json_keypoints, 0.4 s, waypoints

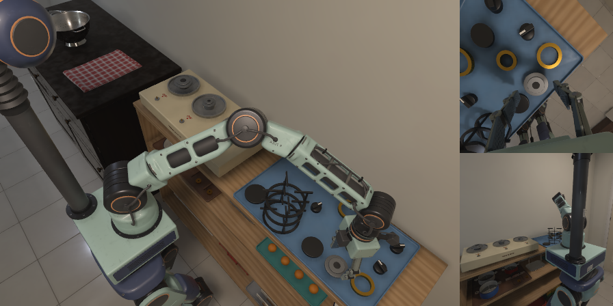R 419 -474 79, -2 1 -100, -58 -82 0, 84. Base. Camera -72 -527 980, 43 49 -76, 75 -66 1
{"arm": {"points": [421.3, -475.2, 199.1, 449.5, -431.6, 79.0, 389.3, -516.7, 79.2]}, "base": [0.0, 0.0, 0.000]}

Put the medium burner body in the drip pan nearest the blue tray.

{"arm": {"points": [422.2, -474.3, 154.5, 450.7, -431.3, 34.2, 390.3, -516.2, 34.8]}, "base": [0.0, -0.2, 0.000]}
